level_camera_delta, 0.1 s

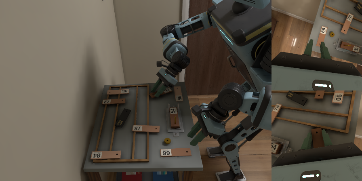R 39 729 890, -65 71 -29, -40 1 92, 35. L 147 631 502, -49 87 -3, -6 0 100, 26. Base. Camera 754, -5 62 78, 100 9 0

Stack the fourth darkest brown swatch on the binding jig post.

R498484487500485500491 L500500500 B500500500
